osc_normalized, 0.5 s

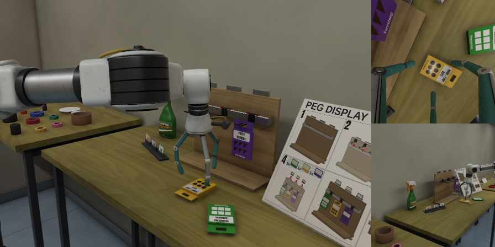R 576 -331 58, 11 4 -99, -99 -6 -11, 108, tips 0 -60 199, 52 30 199, -52 30 199. Base. Camera -67 -1004 485, 63 73 -27, 76 -65 1

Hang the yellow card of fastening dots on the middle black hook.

[-0.004, 0.003, -0.052, -0.032, 0.113, 0.065, -0.24, 0.000, 0.000, 0.000, 0.000, 0.000, 0.000, 0.000, 0.000, 0.000, 0.000, 0.000, 0.000]
